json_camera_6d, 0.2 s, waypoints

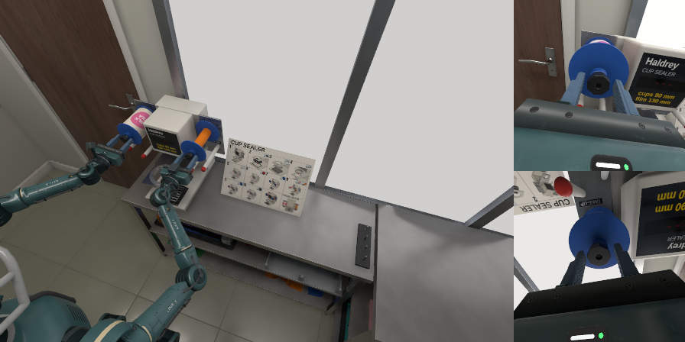R -277 -55 1035, 32 -72 61, -94 -20 26, 49. L -569 -134 1091, 31 -72 62, 94 31 -12, 49. Base. Camera 1077, 3 -64 -76
{"right": {"position": [-0.277, -0.055, 1.035], "rotation": [0.062, 0.663, 0.746, -0.944, -0.203, 0.259], "gripper": 0.049}, "left": {"position": [-0.569, -0.134, 1.091], "rotation": [0.104, -0.624, -0.775, 0.945, 0.306, -0.119], "gripper": 0.049}, "base": [0.000, 0.000, 0.000]}

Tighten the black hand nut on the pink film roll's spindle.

{"right": {"position": [-0.277, -0.055, 1.035], "rotation": [0.476, 0.685, 0.552, -0.818, 0.115, 0.563], "gripper": 0.049}, "left": {"position": [-0.571, -0.134, 1.091], "rotation": [-0.330, -0.692, -0.642, 0.891, -0.004, -0.453], "gripper": 0.049}, "base": [0.000, 0.000, 0.000]}
